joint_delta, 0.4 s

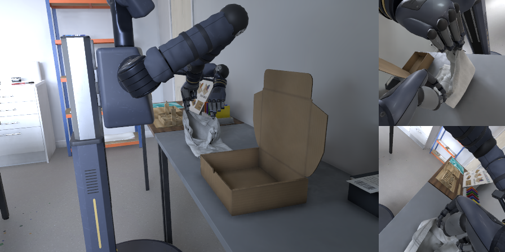R joints 119 7 -112 119 94 -27 23, 312 130 179, 0 0 -100, 0 100 0, 0, tips 15 40 123, 17 54 124, 7 45 63, -10 43 56, -22 42 51. L joints 89 45 -95 100 125 -73 -76, 437 123 130, 0 0 -100, 57 82 0, 0, tips 14 -41 123, 17 -53 124, 6 -45 63, -10 -43 56, -22 -42 51. Torso joints 639. Base. Camera -38 -1119 433, 27 93 -25, 96 -28 -4

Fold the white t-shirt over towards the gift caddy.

R484426491441477516534500t504531484i506471484m500500500r500500501l500500500 L488532499492498479456500t503479491i504519491m500500500r500500500l501501501
